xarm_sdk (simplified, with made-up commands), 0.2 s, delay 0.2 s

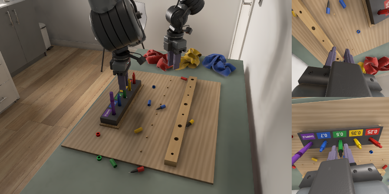R 61 -19 908, 0 1 -100, -11 99 1, 24. L 245 123 960, 0 0 -100, -76 65 0, 28. Base. Camera 397 -755 1426, -25 77 -59, 95 30 -1
right.set_servo_cartesian([61.3, -18.6, 907.9, 179.6, -0.1, -173.5])
right.set_gripper_position(216)
left.set_servo_cartesian([244.6, 122.6, 960.0, -179.8, 0.1, -130.5])
left.set_gripper_position(251)
base.move(0.0, 0.0, 0.0)

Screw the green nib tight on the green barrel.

right.set_servo_cartesian([61.3, -18.7, 907.9, 180.0, 0.1, -125.0])
right.set_gripper_position(0)
left.set_servo_cartesian([244.8, 122.4, 960.0, -179.8, 0.1, -130.5])
